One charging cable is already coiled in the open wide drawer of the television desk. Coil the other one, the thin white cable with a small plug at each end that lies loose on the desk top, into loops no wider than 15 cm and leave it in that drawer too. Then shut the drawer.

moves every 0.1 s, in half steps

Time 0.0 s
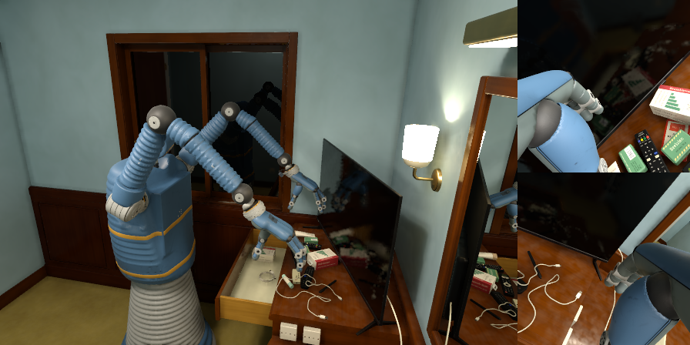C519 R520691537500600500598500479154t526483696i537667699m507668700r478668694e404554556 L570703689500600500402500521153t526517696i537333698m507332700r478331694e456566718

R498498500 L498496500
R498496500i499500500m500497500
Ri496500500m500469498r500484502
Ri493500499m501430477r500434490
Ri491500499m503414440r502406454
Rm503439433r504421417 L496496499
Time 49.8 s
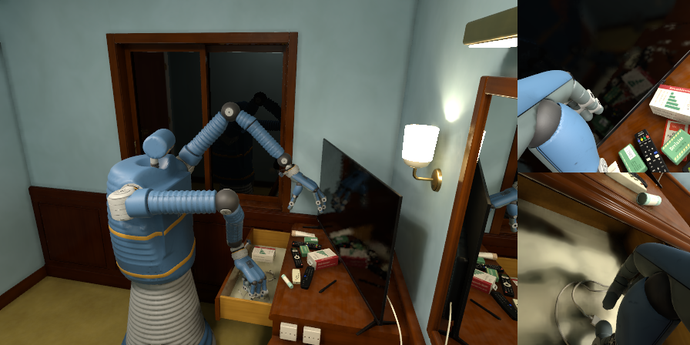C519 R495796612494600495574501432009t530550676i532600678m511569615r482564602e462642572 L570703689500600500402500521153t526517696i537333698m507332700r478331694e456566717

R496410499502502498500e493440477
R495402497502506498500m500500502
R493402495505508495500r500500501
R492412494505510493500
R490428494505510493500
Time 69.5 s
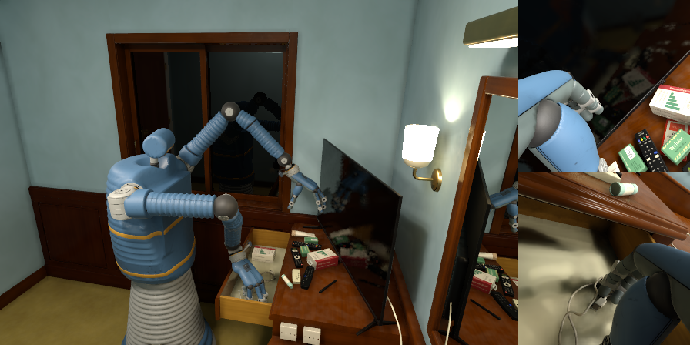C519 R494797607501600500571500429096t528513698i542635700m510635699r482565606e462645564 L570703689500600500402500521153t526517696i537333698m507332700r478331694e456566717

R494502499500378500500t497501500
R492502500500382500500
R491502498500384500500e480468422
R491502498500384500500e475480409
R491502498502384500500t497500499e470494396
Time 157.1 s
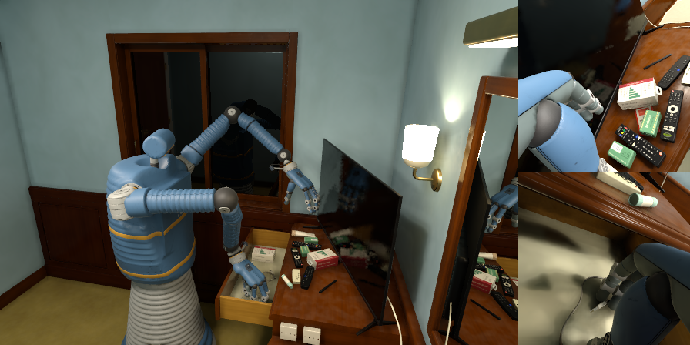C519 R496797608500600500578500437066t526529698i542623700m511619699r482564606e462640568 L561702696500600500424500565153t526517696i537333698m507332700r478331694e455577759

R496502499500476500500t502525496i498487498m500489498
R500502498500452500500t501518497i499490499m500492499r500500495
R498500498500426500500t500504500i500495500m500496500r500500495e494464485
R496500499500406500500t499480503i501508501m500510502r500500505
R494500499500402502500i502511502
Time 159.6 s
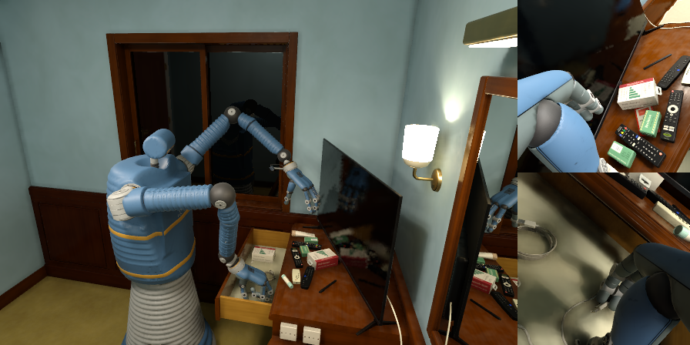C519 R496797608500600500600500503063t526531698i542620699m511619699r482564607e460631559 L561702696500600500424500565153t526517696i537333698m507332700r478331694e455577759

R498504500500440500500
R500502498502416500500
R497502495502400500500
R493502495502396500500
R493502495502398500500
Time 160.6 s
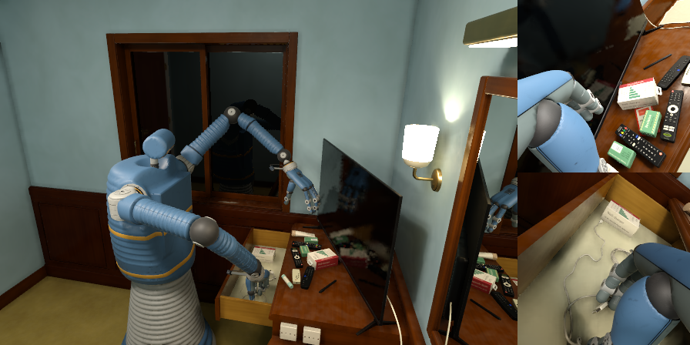C519 R497797609500600499518501598064t527530698i541620700m511619699r482564607e446654517 L561702696500600500424500565153t526517696i537333698m507332700r478331694e455577759

R496504493502408500500
R495504495502400500500 L498496500
R498504498500392500500
R498504498498384498500i501499499
R500504500498378498500
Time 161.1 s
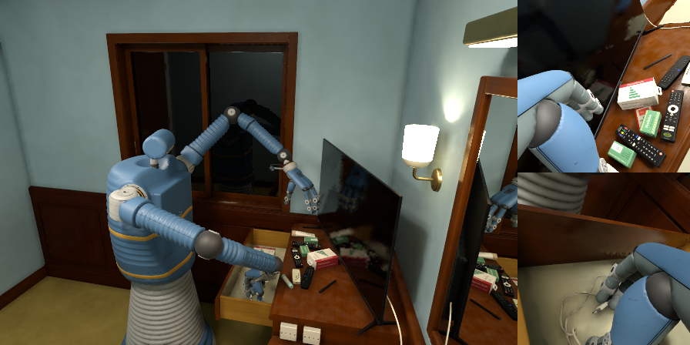C519 R496797608500600501451499587062t528531697i542619700m511619699r482564607e451670529 L561702696500600500424500565153t526517696i537333698m507332700r478331694e455577759

R498504500498374498500
R498502500496372499500t497499501 L497496497
R497502503496372499500t496498501e530530657
R496502501496372499500i499500500
R496502501496372499500t497499500
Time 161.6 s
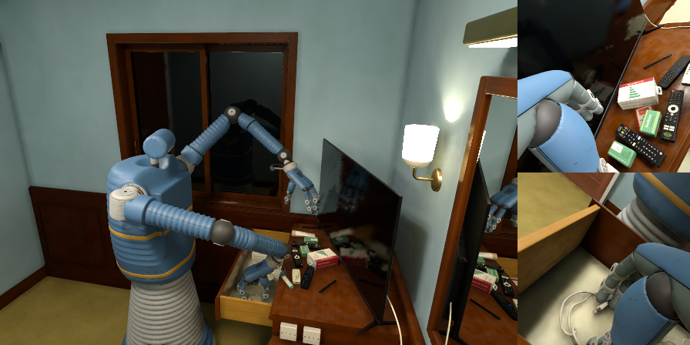C519 R497797608500600502400500499063t527530698i542619699m511619699r482564607e459673559 L561702696500600500424500565153t526517696i537333698m507332700r478331694e455577759

R498502498496376499500e515490599
R498502498496396499500
R500502498496422499500i501500501
R500502498498454498500t501500500
Ri501501501
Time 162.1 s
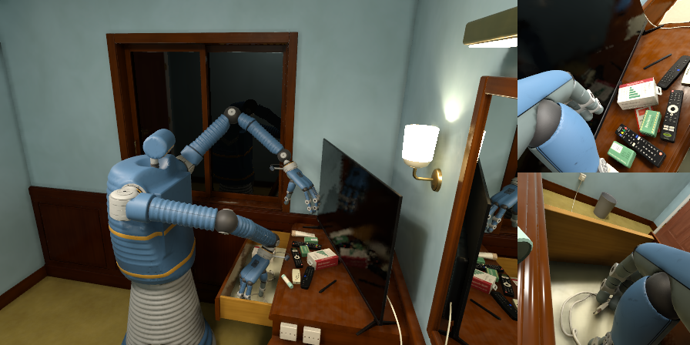C519 R496797609500600501426500432063t525530698i541619700m511619699r482564607e462667572 L561702696500600500424500565153t526517696i537333698m507332700r478331694e455577759

hold
R500502498500500500500t501500500
hold
Rt502500500 L496496499
hold
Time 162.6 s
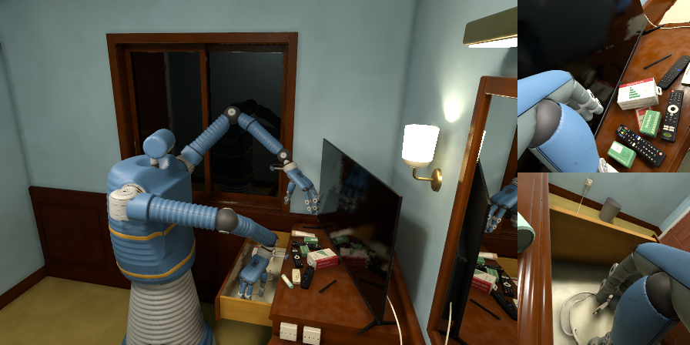C519 R497797609500600500428500431063t525530698i542619700m511619699r482564607e462667573 L561703696500600500424500565153t526517696i537333698m507332700r478331694e455577759

R497502497
R497500497
R495496497i500500499
R495492495
R495486495t501500500
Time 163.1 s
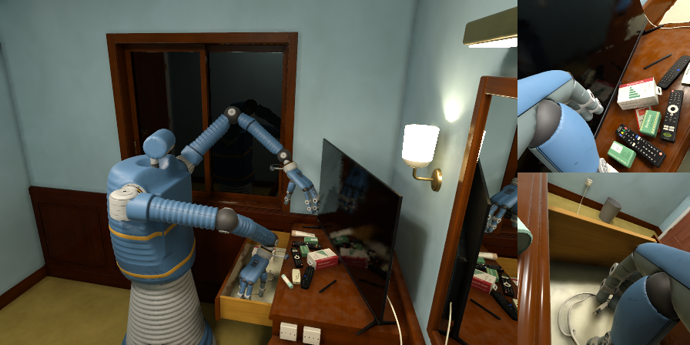C519 R496797608500600500428500431063t527530698i542619699m511619699r482564607e462666572 L561703696500600500424500565153t526517696i537333698m507332700r478331694e455577759

R497476497t500501500
R498466498e502496498
R498458498t499500500
R498458498
R498472498
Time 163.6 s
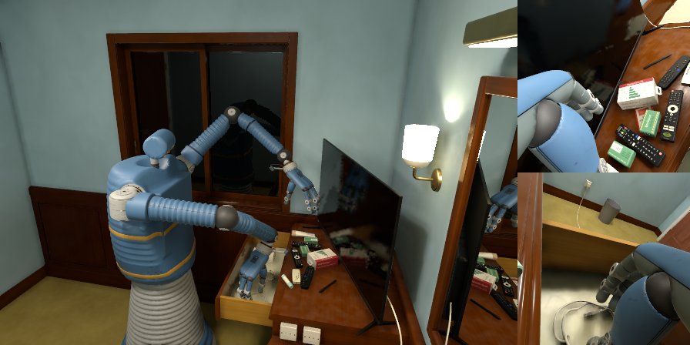C519 R496789608500600500428500431063t526530698i542619699m511619699r482564607e462661569 L561702696500600500424500565153t526517696i537333698m507332700r478331694e455577759

hold
hold
hold
hold
hold
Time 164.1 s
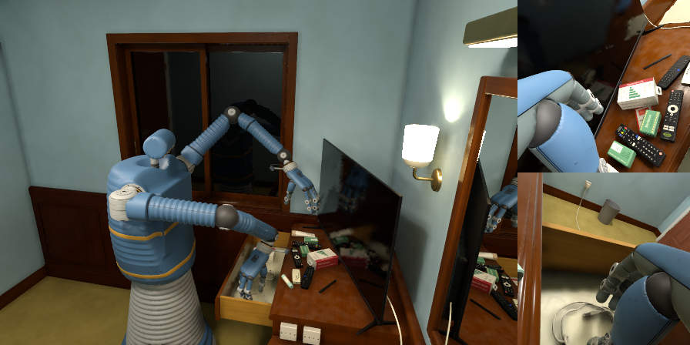C519 R496789608500600500428500431063t526530698i542619699m511619699r482564607e462661569 L561703696500600500424500565153t526517696i537333698m507332700r478331694e455577759

R498496498500522500500
R498496498500548500500
R498496498500582500500e493544477
R498498498500606500500
R497500497502620500500
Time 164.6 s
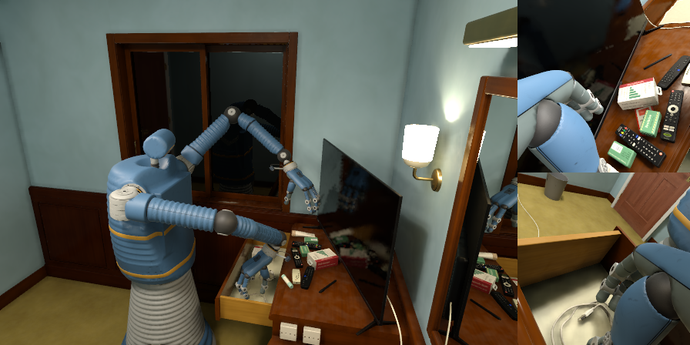C519 R496789608500600499403500475063t526530698i542619699m511619699r482564607e461665565 L561702696500600500424500565153t526517696i537333698m507332700r478331694e455577759

R499498496502626500500e479534406
R497498497503626497500
R497496497504626499500
R497496497504626499500
R499494496506626499500e447492358
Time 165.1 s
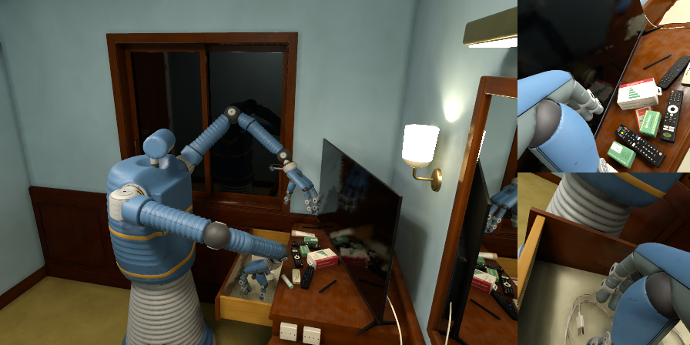C519 R496789608500600498425502567063t526530698i542619699m511620699r482564607e455666539 L561702696500600500424500565153t526517696i537333698m507332700r478331694e455577759

R499494496506622499500
R497494497506618499500
R498492498506610499500e447468403
R496492499506600499500
R496494501505592497500
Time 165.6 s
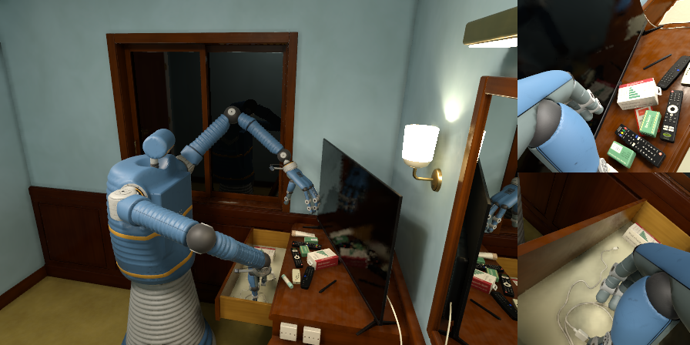C519 R496789608499600498503502600063t526530698i542619699m511620699r482564607e445656515 L561702696500600500424500565153t526517696i537333698m507332700r478331694e455577759

R497494503505586497500
R495494503504582499500
R494494501502578500500 L498496500
R496494499500574500500
R499496494498564500500
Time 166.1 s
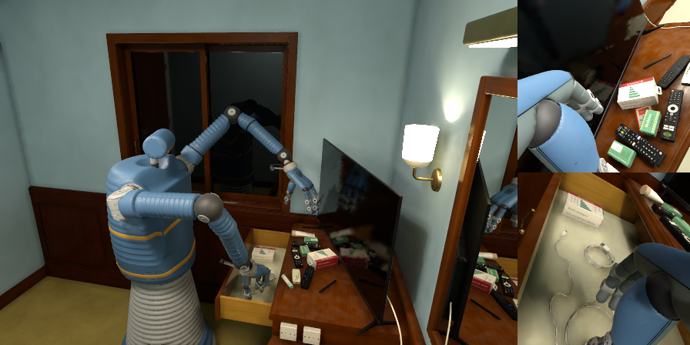C519 R496789609500600502562499579063t526530698i542619699m511620699r482564607e450631528 L561703696500600500424500565153t526517696i537333698m507332700r478331694e455577759

R500496492498544500500
hold
R497498497
L497496497
hold
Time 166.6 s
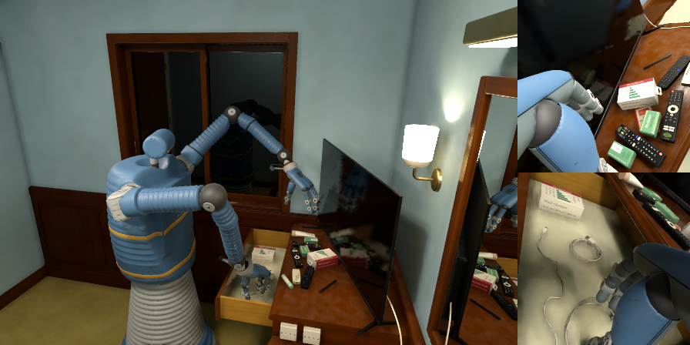C519 R496789608500600501572499569063t526530698i542619699m511620699r482564607e453625539 L561702695500600500424500565153t526517696i537333698m507332700r478331694e455577759

hold
hold
hold
R498498500 L496496499
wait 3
R499496496505494493500e490532455
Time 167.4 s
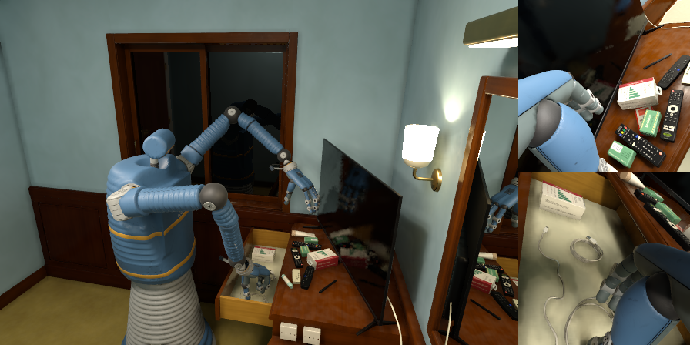C519 R496789608500600501572500569063t526530698i542619699m511620699r482564607e453624540 L561703696500600500424500565153t526517696i537333698m507332700r478331694e455577759

R500496492509488488500
R502504483515484484500
R503514479519482485500
R503520479520484487500
R504520481516488488500 L498496498
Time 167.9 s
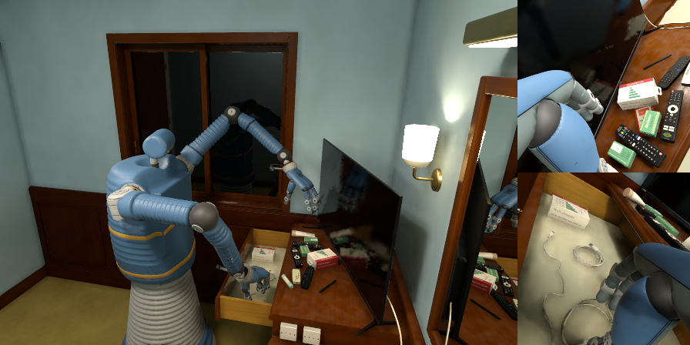C519 R497791606508599510563487577063t526530698i542619699m511620699r482564607e446639517 L561703696500600500424500565153t526517696i537333698m507332700r478331694e455577759

R504514491510494491500
R505512503
R503508514
R504508518
R504506516
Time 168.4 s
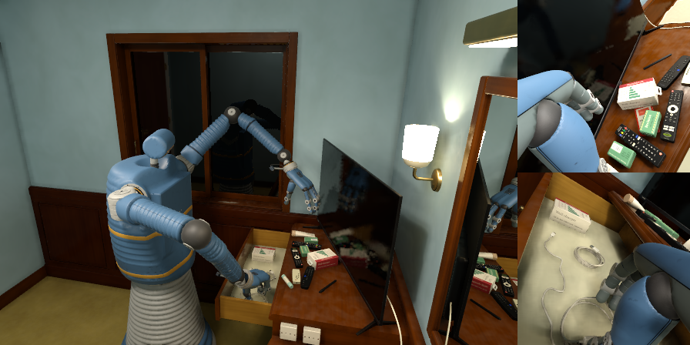C519 R499794607511598515560481578063t526530698i542619699m511620699r482564607e442649511 L561703696500600500424500565153t526517696i537333698m507332700r478331694e455577759

R504504516
R504502519
R506500525
R509500529
R509502529502500498500t501503500
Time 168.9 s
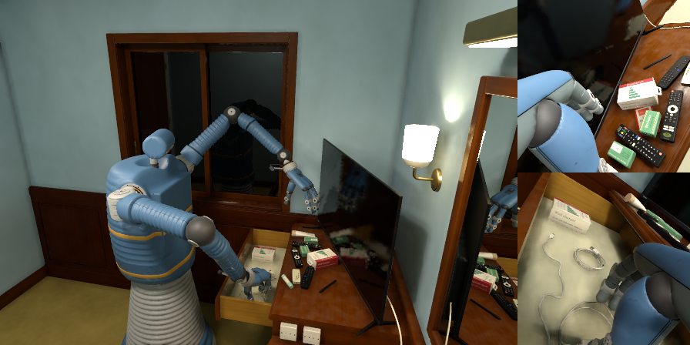C519 R501794611511598514560482578066t525527698i542619699m511620699r482564607e445648516 L561702696500600500424500565153t526517696i537333698m507332700r478331694e455577759

R510504526t502504500
R507502521t502505500
R503498514502502500500t502506500
R499492506500504500500
R493482497495510505500
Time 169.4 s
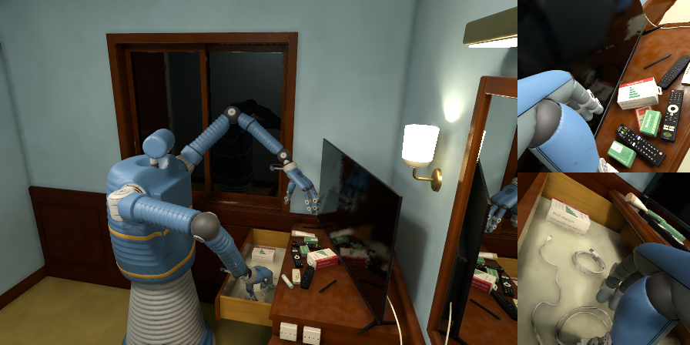C519 R503794615510599513561483577062t526531698i542619699m511620699r482564607e448647521 L561703696500600500424500565153t526517696i537333698m507332700r478331694e455577759

R487474489490514509500
R484468483484520512500t500499500
R479470480483524514500t500498500
R478476476485530514500 L496496499
R478484476489538513500
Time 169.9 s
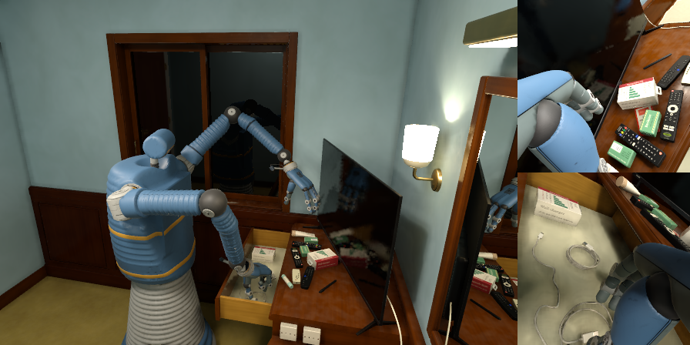C519 R499789611503600504574495567062t527531698i542619699m511620699r482564607e454628538 L561703696500600500424500565153t526517696i537333698m507332700r478331694e455577759

R484492483494558510500t500499500
R491496490495578505500
R497496495496590501500e524478648 L498496498
R499496496494594501500
R497498497496594501500e513496637
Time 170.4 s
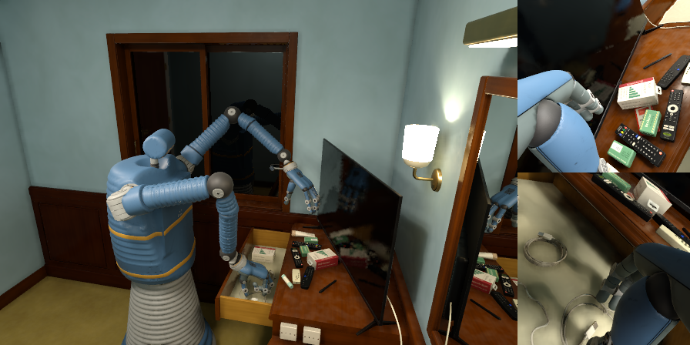C519 R497788609500600502599499516063t527530698i542619699m511620699r482564607e458620563 L561703696500600500424500565153t526517696i537333698m507332700r478331694e455577759

R498498498496594501500e508502625
R498498498496592501500e510524570
R498498500496594501500e515558503
R496498499497604503500e519588465
R495500497498614502500 L497496497
